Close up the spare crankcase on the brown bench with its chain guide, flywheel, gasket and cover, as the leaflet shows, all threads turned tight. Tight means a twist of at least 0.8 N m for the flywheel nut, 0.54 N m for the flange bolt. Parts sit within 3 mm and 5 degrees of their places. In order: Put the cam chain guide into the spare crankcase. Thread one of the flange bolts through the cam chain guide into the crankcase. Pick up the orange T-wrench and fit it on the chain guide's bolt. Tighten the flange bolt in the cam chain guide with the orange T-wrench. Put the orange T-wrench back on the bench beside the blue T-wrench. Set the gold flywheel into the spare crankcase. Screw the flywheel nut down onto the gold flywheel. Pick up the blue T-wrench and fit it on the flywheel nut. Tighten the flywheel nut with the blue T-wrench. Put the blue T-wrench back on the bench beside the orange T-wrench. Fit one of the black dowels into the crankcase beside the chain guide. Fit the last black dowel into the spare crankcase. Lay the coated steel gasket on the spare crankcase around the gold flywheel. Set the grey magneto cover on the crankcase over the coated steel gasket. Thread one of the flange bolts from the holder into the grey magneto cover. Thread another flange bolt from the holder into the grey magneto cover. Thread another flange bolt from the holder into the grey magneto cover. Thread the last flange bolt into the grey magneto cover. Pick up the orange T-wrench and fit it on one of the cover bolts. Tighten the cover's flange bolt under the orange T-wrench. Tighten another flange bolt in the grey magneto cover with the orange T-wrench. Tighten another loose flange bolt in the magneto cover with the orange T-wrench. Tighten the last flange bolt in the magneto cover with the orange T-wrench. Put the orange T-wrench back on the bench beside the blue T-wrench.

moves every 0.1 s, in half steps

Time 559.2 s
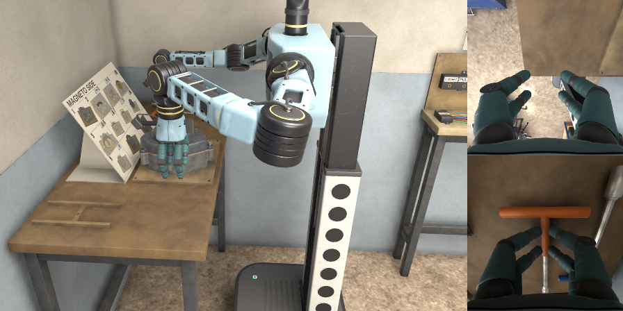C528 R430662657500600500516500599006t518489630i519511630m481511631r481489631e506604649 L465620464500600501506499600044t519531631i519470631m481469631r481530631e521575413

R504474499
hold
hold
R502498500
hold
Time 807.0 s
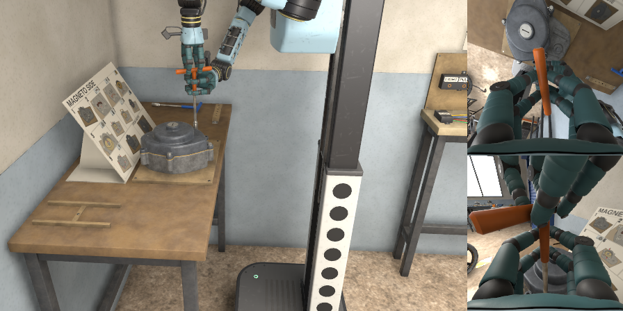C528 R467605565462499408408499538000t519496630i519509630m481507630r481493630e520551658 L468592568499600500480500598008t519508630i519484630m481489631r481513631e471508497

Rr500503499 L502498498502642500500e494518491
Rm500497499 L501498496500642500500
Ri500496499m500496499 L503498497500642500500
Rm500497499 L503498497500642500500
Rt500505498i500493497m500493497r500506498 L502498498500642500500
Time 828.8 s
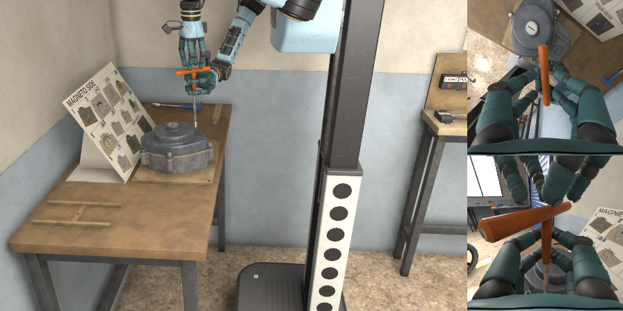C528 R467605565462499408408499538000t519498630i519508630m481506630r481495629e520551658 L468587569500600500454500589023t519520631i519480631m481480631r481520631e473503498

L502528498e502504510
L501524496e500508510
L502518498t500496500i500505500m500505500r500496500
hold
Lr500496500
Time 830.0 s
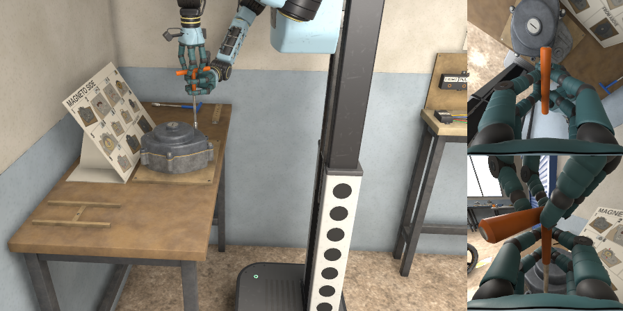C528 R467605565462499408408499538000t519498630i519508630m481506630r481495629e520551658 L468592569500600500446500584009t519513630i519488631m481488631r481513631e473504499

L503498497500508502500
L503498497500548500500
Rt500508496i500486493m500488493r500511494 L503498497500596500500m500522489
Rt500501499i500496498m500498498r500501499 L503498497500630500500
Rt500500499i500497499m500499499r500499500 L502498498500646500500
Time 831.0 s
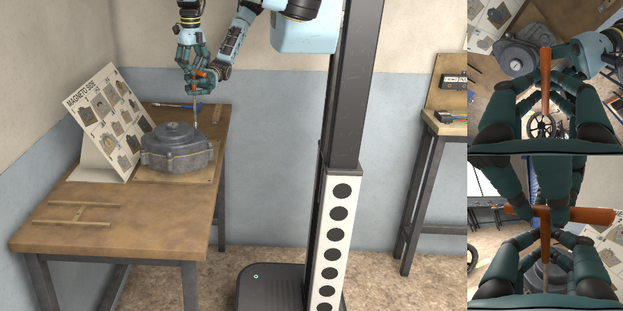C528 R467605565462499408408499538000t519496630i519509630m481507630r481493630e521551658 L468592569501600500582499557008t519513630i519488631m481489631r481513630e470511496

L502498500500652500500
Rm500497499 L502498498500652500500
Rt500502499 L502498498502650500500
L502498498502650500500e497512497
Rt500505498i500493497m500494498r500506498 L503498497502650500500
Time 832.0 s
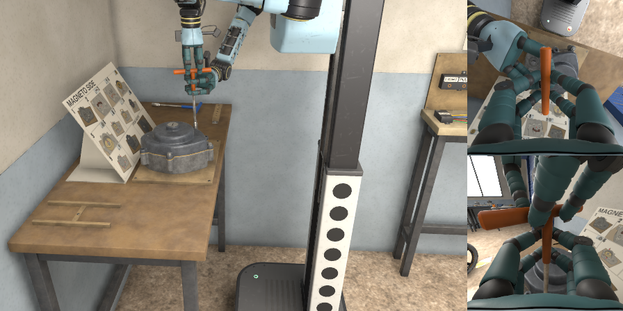C528 R467605565462499408408499538000t519498629i519507630m481506630r481496629e520551658 L468592569500600499519499402008t519513630i519488631m481489631r481513630e469517495

Rt500514493i500478488r500519489 Lt500501500i500499500m500499500r500501500
Lt500503500i500497500m500497500r500503500
Lt500505500i500495500m500495500r500505500
Lt500515501i500484500m500483500r500514500
Lt500512501m500485500
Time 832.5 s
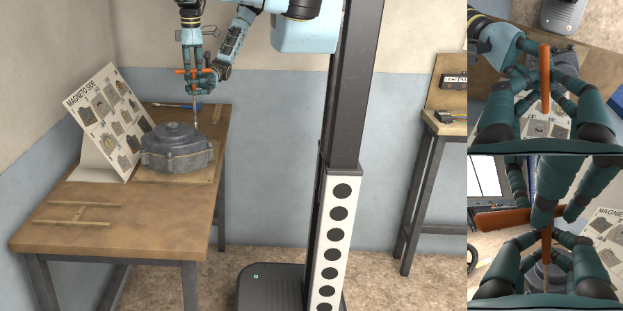C528 R467605565462499408408499538000t519498630i519508630m481506630r481496629e520551658 L468592569501600499517499401022t519520631i519481631m481482631r481519631e469517495

Li500490500m500490500r500509500
hold
hold
hold
L503496497
L502492498
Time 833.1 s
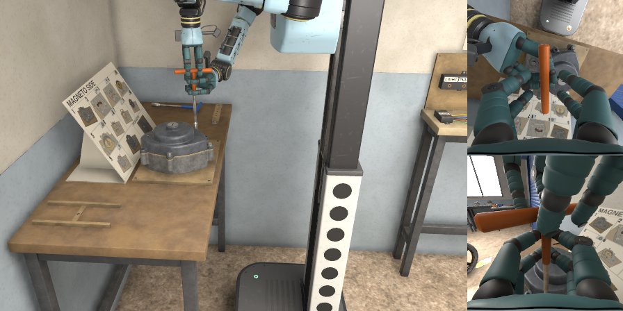C528 R467605565462499408408499538000t519498630i519508630m481506630r481496629e520551658 L468592569501600499517499401040t519528631i519472631m481472631r481528631e469517495

L502474498
L502458498500492500500
L503462497500454502500
L503476497500410500500
L503490497500376500500e505478503
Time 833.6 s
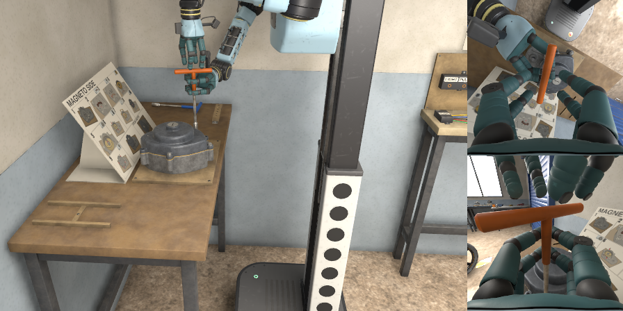C528 R467605565462498408408499538000t519498630i519508630m481506630r481496629e520551658 L468586569500600500547499412040t519528631i519471631m481472631r481528631e469514494

L502496498500362500500
L502498498500358500500
L502498498500358500500
L503498497500358500500
L503498497500358502500
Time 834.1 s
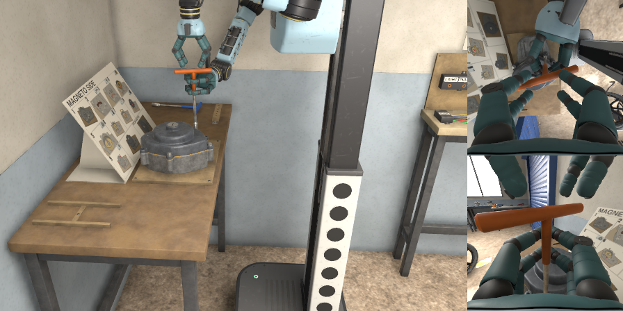C528 R467605565462498408408499538000t519498630i519508630m481506630r481496629e521551658 L468586569501600500599499485040t519528631i519471631m481472631r481528631e470510495

L503500497500358502500
L503500497500358500500e508476508
L502498498500358500500
L502498498500356500500
L502498498500358502500
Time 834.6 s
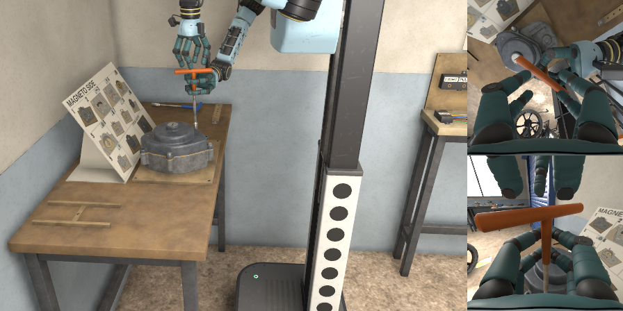C528 R467605565462498408408499538000t519498630i519508630m481506630r481496629e520551658 L468586569500600500554500584040t519528631i519471631m481472631r481528631e472505496

L502500498500358502500
L503498497500358500500
L503498497500356500500e513474513
L503498497500356500500
L502500498500358500500
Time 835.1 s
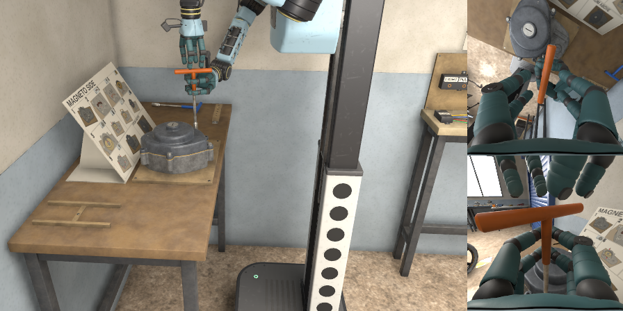C528 R467605565462498408408499538000t519498630i519508630m481506630r481496629e520551658 L468586569500600500454500589040t519528631i519471631m481472631r481528631e474500498

L502500498500358500500
L502498498500358500500e521470520
L502498498500358500500
L503498497500358500500
L503498497500358500500
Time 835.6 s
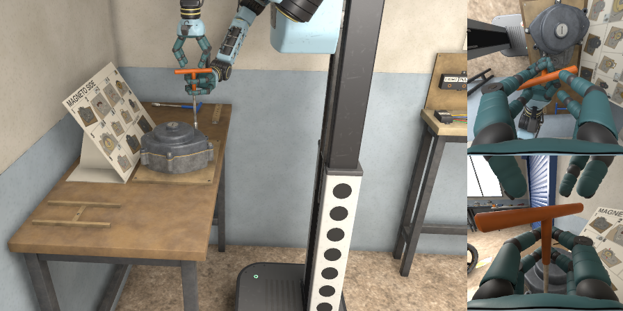C528 R467605565462498408408499538000t519498630i519508630m481506630r481496629e520551658 L468586569500600500400500505040t519528631i519471631m481472631r481528631e478494502

L503498497500358500500e516484515
L502498498500358500500e503498505
L501500496500358500500
L501500496500358500500
L501500496500366500500
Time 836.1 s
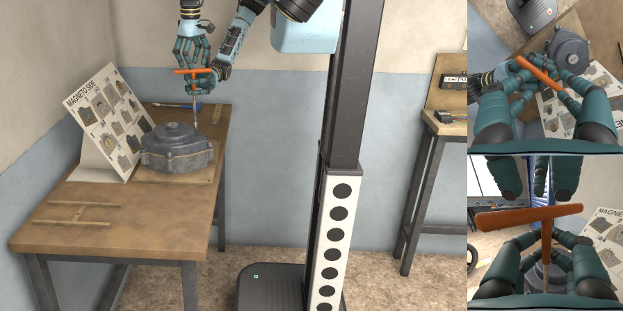C528 R467605565462499408408499538000t519498630i519508630m481506630r481496629e520551658 L468586569500600500445500416040t519528631i519471631m481472631r481528631e481490505

L502498500500404500500
L504498499500448500500
hold
hold
hold
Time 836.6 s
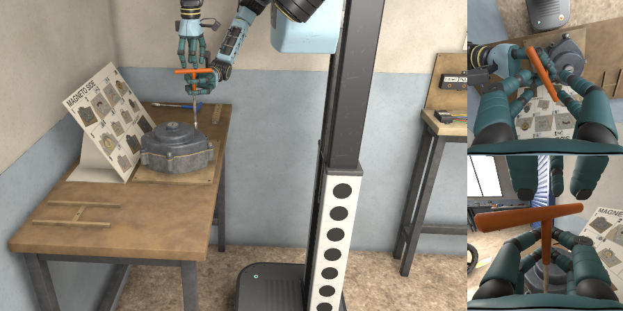C528 R467605565462499408408499538000t519498630i519508630m481506630r481496629e520551658 L468586569500600500475500403040t519528631i519471631m481472631r481528631e484488507

hold
L505508497500478500500
L509518496500458500500
L507526496500460500500
L505526497
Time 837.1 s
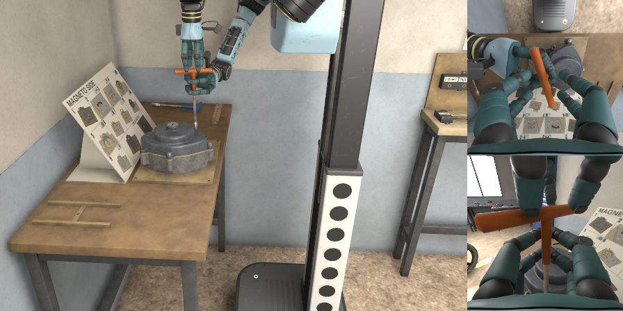C528 R467605565462498408408499538000t519498630i519508630m481506630r481496629e520551658 L469589569501600499494499400040t519528631i519471631m481472631r481528631e485488509

L503524497
L502518498t500495500i500505500m500505500r500495500
hold
Lt500495500i500505500m500505500
Lt500495500i500505500m500505500r500495500
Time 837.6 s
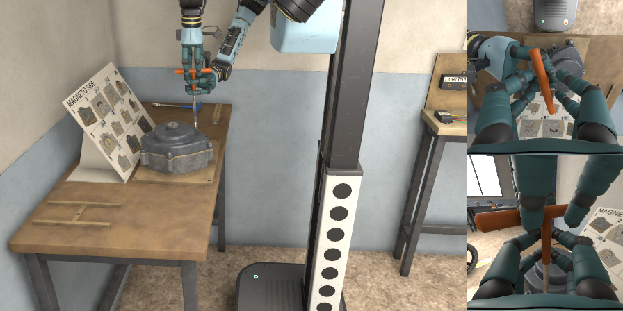C528 R467605565462499408408499538000t519498630i519508630m481506630r481496629e520551658 L469592569501600500495500400031t519523631i519476631m481476631r481524631e485489510

L503500497t500495500i500505500m500505500r500495500
Lt500495500i500505500m500505500
Lt500495500i500505500m500505500r500495500
Lt500495500i500505500m500505500r500495500
Lt500495500i500500499m500505500
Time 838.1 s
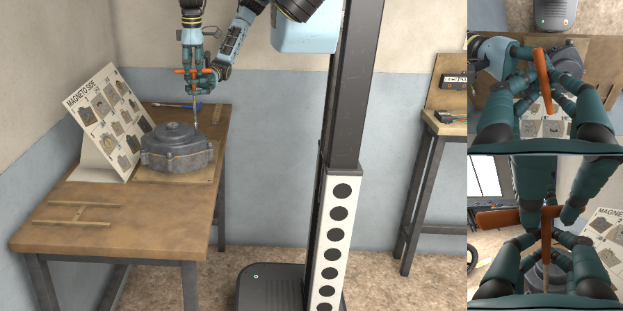C528 R467605565462499408408499538000t519498630i519508630m481506630r481496629e520551658 L469592569501600500495500400017t519515631i519482631m481484631r481517631e485490510

Lt500495500i500499500m500505500r500495500
Lt500495500m500505500r500495500
Lt500495500m500505500r500495500
Rm500479488 Lt499495500m500501500r500501500
Lt499498499i500502499m500502499r500498499
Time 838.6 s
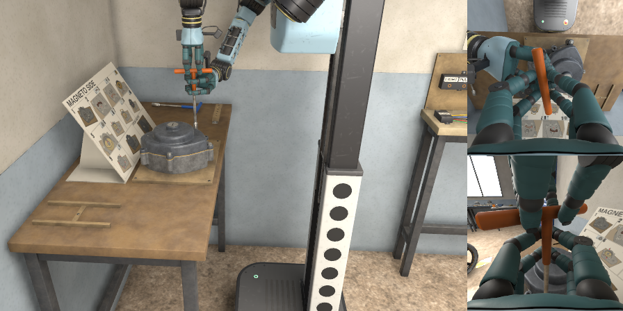C528 R467605565462499408408499538000t519498630i519508630m481506630r481496629e520551658 L469592569501600500495500400012t519508632i519480632m481487632r481515632e485490510

Lt500494497i500511496m500512495r500489495
Lt500489494i500521492m500521490r500479491
L502498498500506500500t500485492i500526489m500526486r500474487
Rt500511494i500481490m500483491r500515492 L502498498500546500500i500524490
Rt500504498i500491496m500493497r500506497 L504498499500592500500r500476488e465532473
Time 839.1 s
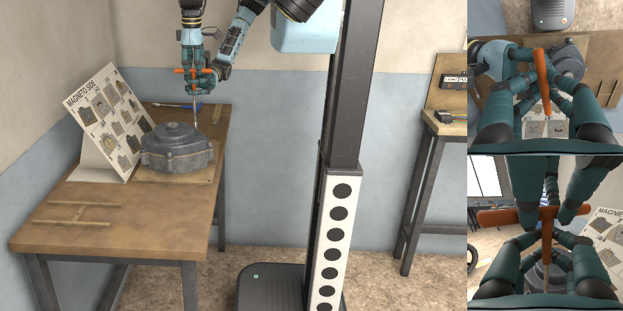C528 R467605565462498408408499538000t519498630i519508630m481506630r481495629e520551658 L469592569501600499481499402008t519507630i519483631m481488631r481513631e484490510

Rt500499500i500497499m500499500r500499500 L502496498500626500500r500477488e455544461
Ri500498499 L500496498502638500500
Rm500499499 L499498496502640502500
L502498498500642502500
L502498500500644502500
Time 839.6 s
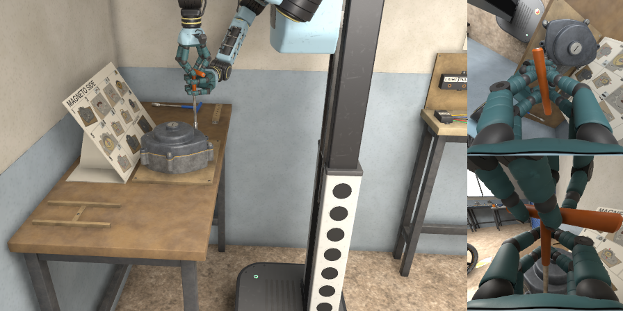C528 R467605565462499408408499538000t519495630i519509631m481507630r481493630e520551658 L469592569500600500407500463008t519507630i519483631m481488631r481513631e476498503

L502498500500644500500
Rm500498499r500502499 L502498498500642500500
L502498498502642500500
L502498498502642500500
L503498497502644500500
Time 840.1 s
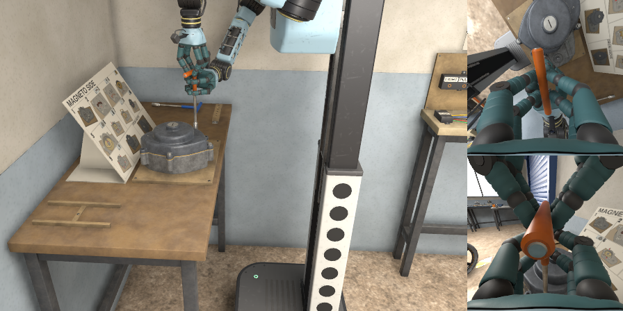C528 R467605565462499408408499538000t519495630i519509631m481507630r481493630e520551658 L468592569500600500416500554008t519507630i519483631m481488631r481513631e473505499

Rt500502499m500497499 L504498499502644500500
L504498499502644502500
Ri500497498r500502499 L504498499502644500500
L503498497502636500500e494516493
L503498495500596500500
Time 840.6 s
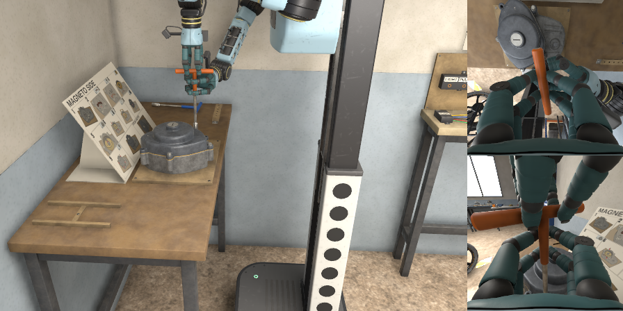C528 R467605565462499408408499538000t519496630i519509630m481507630r481493630e521551658 L468592569500600500505500600008t519507630i519483631m481488631r481513631e471510497

Rr500503499 Lt500490495i500518493m500519491r500482492
L502496498500518500500t500497499i500506498m500507498r500494498
Rm500497499 Lt500501500i500499500m500499500r500501500
Ri500496499 Lt500503500i500497500m500497500r500503500
Lt500504500i500495500m500495500r500504500
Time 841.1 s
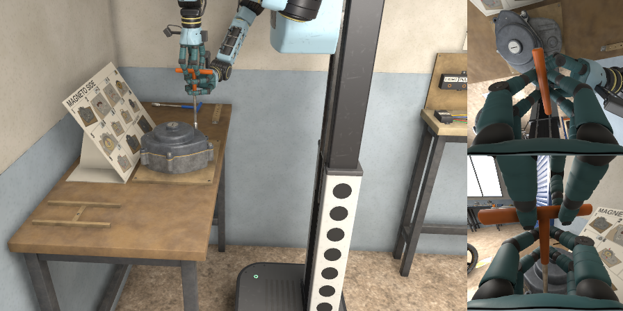C528 R467605565462499408408499538000t519496630i519509630m481507630r481493630e521551658 L468592569500600500527500596014t519510631i519481631m481486631r481516631e471510497

Lt500510500i500493500m500493499r500507499
Lt500509500i500495500
Li500501500m500497500r500502500
Rt500505498i500493497m500493497r500507498 Li500504500
Rt500511495i500484492m500485492r500515493 L503498497
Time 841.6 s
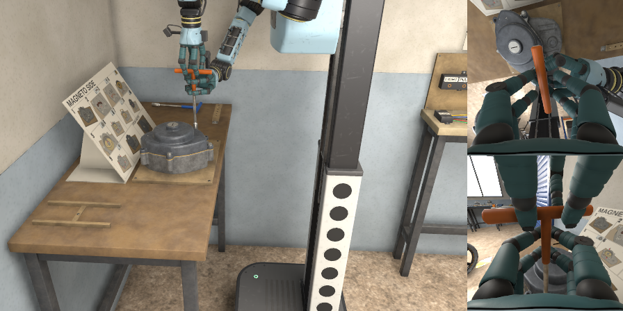C528 R467605565462499408408499538000t519496630i519508630m481507630r481494630e521551658 L468592569500600500527500596025t519520631i519478631m481480631r481520631e471510497

Rt500515492i500477487m500478488r500521488 L503492497i500503500r500499500
L503474497
Rt500514493 L502458498502492500500
L502462498502456500500
L503476497500414500500
